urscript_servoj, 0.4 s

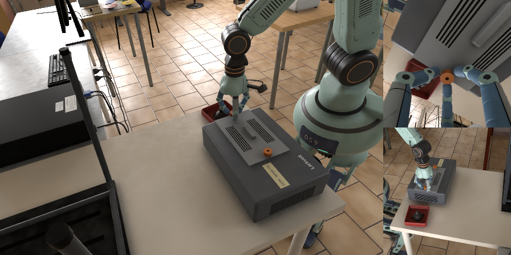R joints 34 2 124 9 44 -28, 291 -199 124, 0 0 -100, 98 -22 0, 29, tips 0 -23 147, 20 11 146, -20 11 146. Torso joints 138. Base. Camera 825 254 664, -46 -60 -65, -74 67 -9
servoj([0.5951, 0.0395, 2.1656, 0.1608, 0.7696, -0.4822])
rq_move(202)
set_thumb([0.000, -0.023, 0.147])
set_index([0.020, 0.011, 0.146])
set_middle([-0.020, 0.011, 0.146])
set_torso([0.138])
set_base([0.000, 0.000, 0.0000])

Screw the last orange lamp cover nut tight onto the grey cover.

servoj([0.5978, 0.0394, 2.1662, 0.1670, 0.7702, -1.4428])
set_thumb([0.000, -0.022, 0.147])
set_middle([-0.019, 0.011, 0.146])
